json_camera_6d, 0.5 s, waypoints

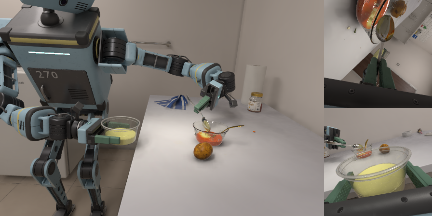R -131 81 701, 99 8 -10, -11 28 -95, 103. L 136 2 821, -68 54 -50, 1 -68 -73, 7. Camera 1074, 5 -96 -28
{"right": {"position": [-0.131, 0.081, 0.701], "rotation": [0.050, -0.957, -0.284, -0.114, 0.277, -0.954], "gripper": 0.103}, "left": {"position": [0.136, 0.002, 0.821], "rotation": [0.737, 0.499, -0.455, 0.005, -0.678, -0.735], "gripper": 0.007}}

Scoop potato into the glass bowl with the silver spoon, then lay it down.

{"right": {"position": [-0.131, 0.080, 0.701], "rotation": [0.048, -0.958, -0.284, -0.113, 0.277, -0.954], "gripper": 0.097}, "left": {"position": [0.132, -0.002, 0.826], "rotation": [0.630, 0.040, -0.775, -0.666, -0.485, -0.567], "gripper": 0.000}}
